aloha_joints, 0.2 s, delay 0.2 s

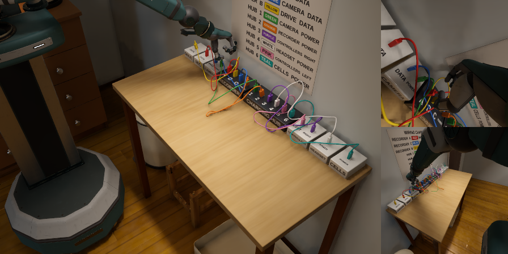R joints -66 76 52 7 -33, 379 719 97, 39 8 -92, -4 100 7, 16, tips 17 26 107, 17 69 108, 6 43 74. Torso joints 699. Base. Camera 1348 -63 897, -62 38 -68, 56 83 -5
[-1.160, 1.318, 0.901, 0.115, -0.575, 0.16, 0.017, 0.026, 0.107, 0.017, 0.069, 0.108, 0.006, 0.043, 0.074, 0.699, 0.000, 0.000, 0.000]

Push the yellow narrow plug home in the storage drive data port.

[-1.161, 1.300, 0.916, 0.123, -0.573, 0.17, 0.017, 0.026, 0.107, 0.017, 0.069, 0.108, 0.006, 0.043, 0.075, 0.699, 0.000, 0.000, 0.000]
